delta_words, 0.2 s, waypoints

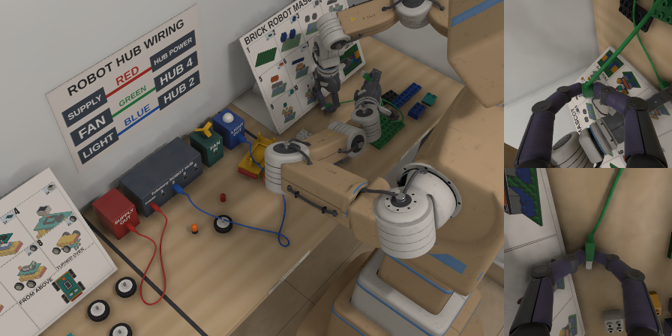R 213 1137 1132, 7 100 6, 60 0 -80, 5, tips 0 -9 145, 0 13 146. L 310 985 1079, 21 26 94, -38 91 -17, 8, tips 0 12 145, 0 -12 146. Base. Camera 1152, 0 78 62, 100 1 0

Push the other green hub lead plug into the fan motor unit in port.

R right 19 up 34 away 9 tipaway 0 close 5t500522487i500466479 L up 1 tipaway 0 close 8t500477487i500533480 B500500500
